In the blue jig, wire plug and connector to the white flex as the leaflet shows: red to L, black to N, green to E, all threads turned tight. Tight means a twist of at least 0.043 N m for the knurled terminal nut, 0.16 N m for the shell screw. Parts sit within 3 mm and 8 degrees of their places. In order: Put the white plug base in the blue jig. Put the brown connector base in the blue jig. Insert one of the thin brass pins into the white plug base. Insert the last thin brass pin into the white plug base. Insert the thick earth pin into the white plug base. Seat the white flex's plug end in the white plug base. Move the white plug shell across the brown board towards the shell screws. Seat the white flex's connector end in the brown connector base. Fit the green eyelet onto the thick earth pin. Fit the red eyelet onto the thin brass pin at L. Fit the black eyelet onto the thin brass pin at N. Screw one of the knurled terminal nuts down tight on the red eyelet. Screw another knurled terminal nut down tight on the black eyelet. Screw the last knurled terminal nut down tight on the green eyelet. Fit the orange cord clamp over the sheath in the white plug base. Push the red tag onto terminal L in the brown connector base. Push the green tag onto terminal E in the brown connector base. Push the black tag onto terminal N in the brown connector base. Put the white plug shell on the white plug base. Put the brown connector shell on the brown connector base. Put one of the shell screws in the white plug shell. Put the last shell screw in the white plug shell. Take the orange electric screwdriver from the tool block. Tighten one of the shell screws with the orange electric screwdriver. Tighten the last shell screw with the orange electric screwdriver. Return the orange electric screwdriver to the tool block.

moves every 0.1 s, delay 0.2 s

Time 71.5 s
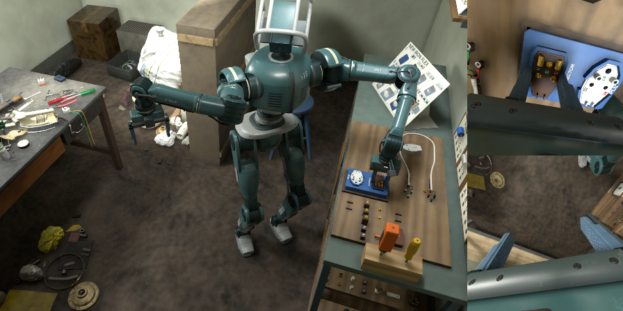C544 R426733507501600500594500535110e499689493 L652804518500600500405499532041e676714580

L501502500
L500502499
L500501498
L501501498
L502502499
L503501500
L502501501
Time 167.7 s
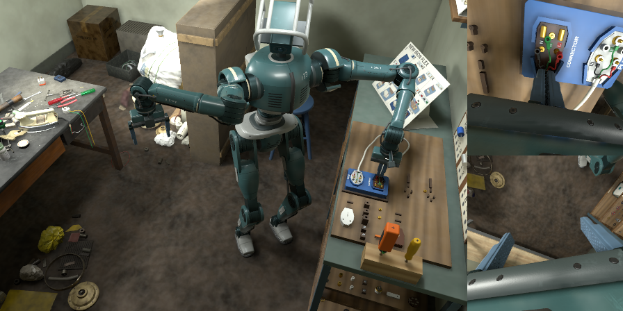C544 R426733507500600500594500535110e499689493 L655800526501600500407501537004e679719592

L500506500
L500508500
L500509500
hold
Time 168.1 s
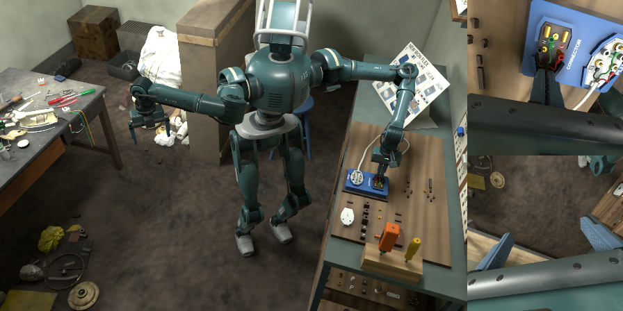C544 R426733507501600500594500535110e499689493 L655801526501600500405501531004e679719592

hold
L500500500e499497500
L498492500500500501505e500495501
L487486500e499493498
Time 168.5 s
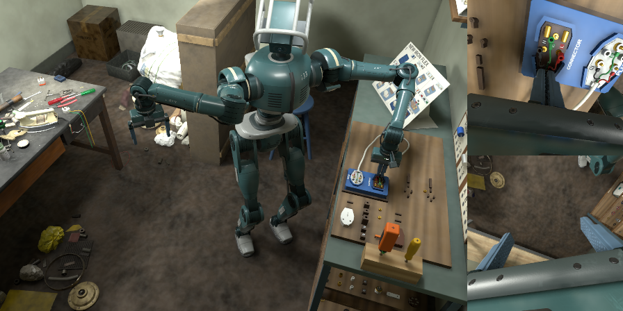C544 R426733507501600500594500535110e499689493 L655801526501600500405501531004e679718592

L473485501
L462491501500501500500
L458497501
L461500501500501500500
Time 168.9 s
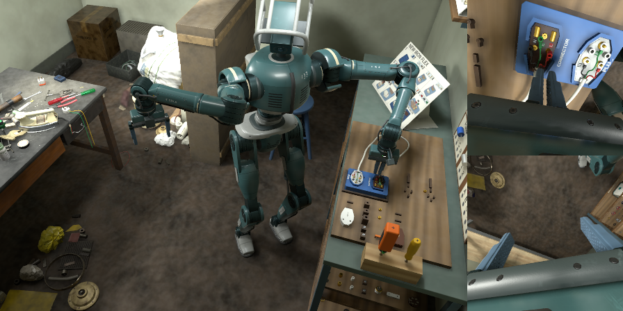C544 R426733507500600500594500535110e499689493 L645796526500600500405500531007e679716589

L467500501500501500500
L477500501
L485501501
L493501500
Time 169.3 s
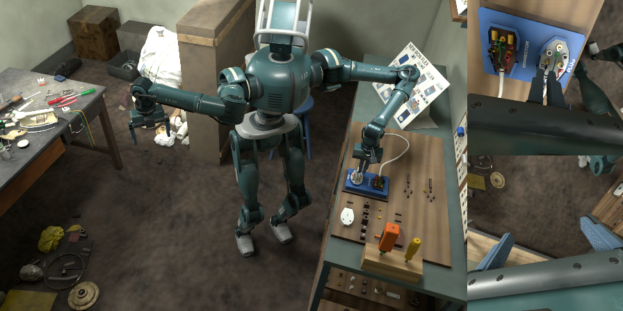C544 R426733507500600500594500535110e499689493 L632796527501600500405501532007e677716581

hold
hold
hold
L499502491
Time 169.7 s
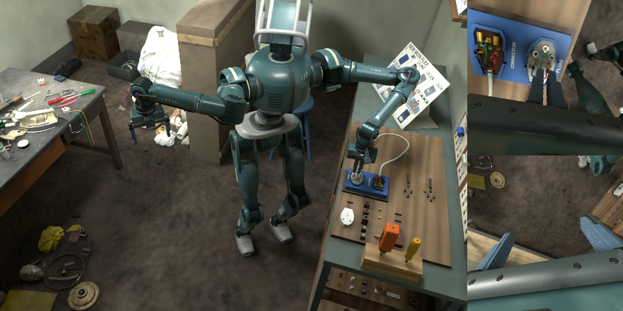C544 R426733507500600500594500535110e499689493 L630796527500600500405500532007e676717580

L497505482
L496506477
L497506478
L498507485
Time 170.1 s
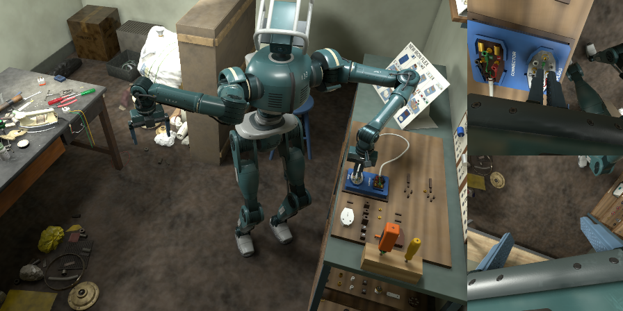C544 R426733507500600500594500535110e499689493 L629797521500600500405500532007e674717575

L499508493
L500508498
L500508500e499501498
L500508501e499500498
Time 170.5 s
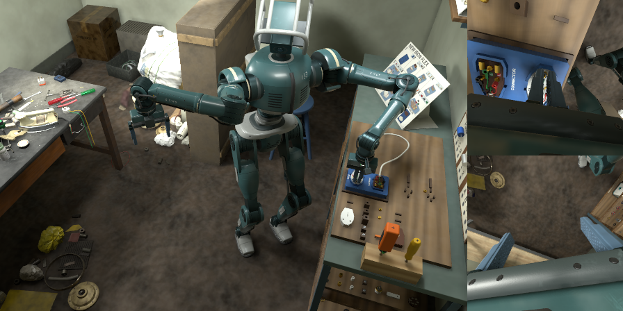C544 R426733507500600500594500535110e499689493 L628801517500600500405500532007e673719571

L500509501
hold
L500508500
hold
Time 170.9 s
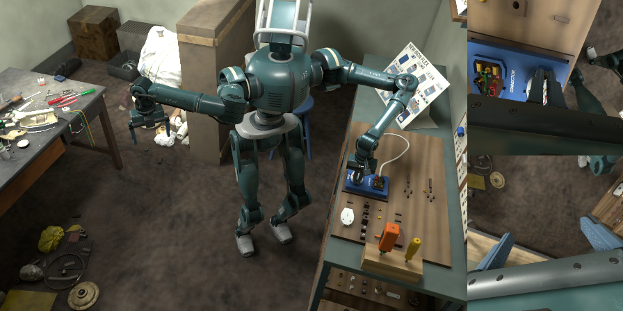C544 R426733507501600500594500535110e499688493 L628801517501600500405501532007e672719570

hold
L500502500
L500496501
L500493507
L499492515
L500495520
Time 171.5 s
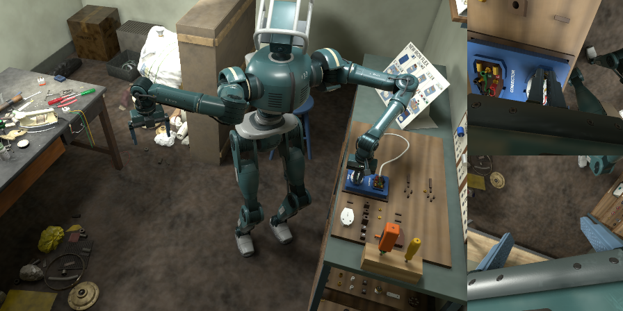C544 R426733507500600500594500535110e499689493 L628801517500600500405500532007e673718572

L501499520
L501503513
L500506506
L499508502
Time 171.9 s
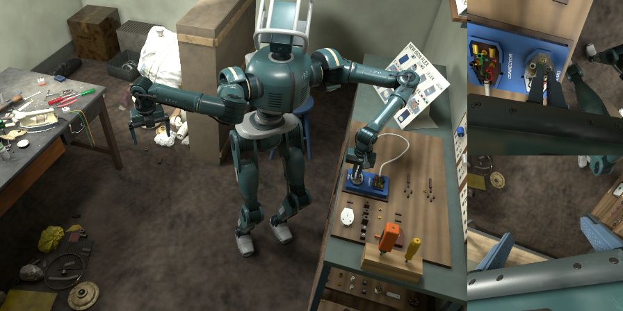C544 R426733507500600500594500535110e499688493 L628799525500600500405500532007e675718577

L500508500
L500508500
L501509500
L501510500
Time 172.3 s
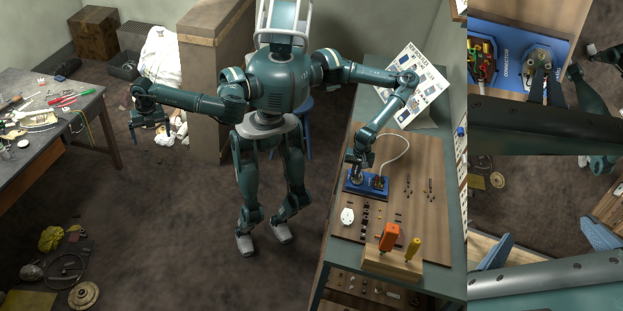C544 R426733507500600500594500535110e499688493 L628801525500600500405500532007e675719577

hold
hold
L500503500
L501497500
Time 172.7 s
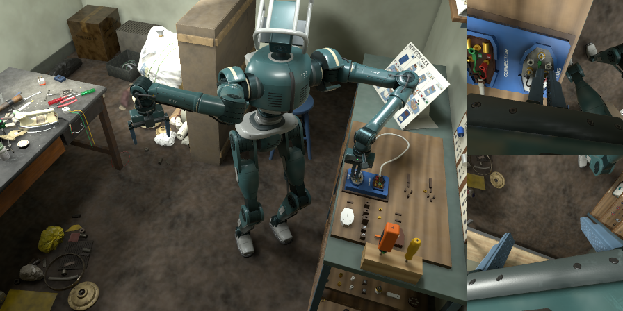C544 R426733507501600500594500535110e499688493 L628801526501600500405501532007e675719577

L505493498
L511492496
L515495495
L515499494
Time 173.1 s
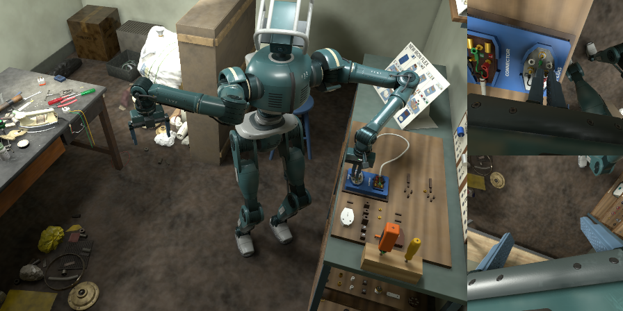C544 R426733507500600500594500535110e499689493 L630799525500600500405500533007e676718578

L509503496
L503506499
L501507500e498500497
L500508500
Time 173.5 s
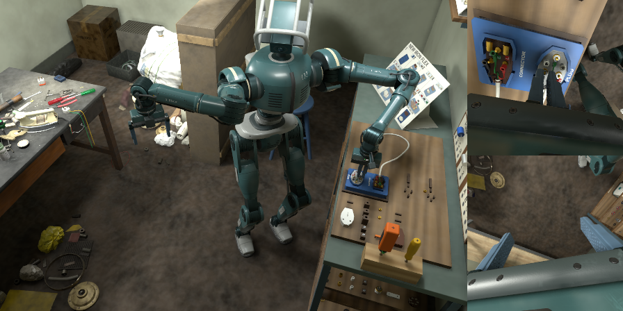C544 R426733507500600500594500535110e499688493 L634800523500600500405500532007e676719580

L500507500
L500509500
L500510500
hold
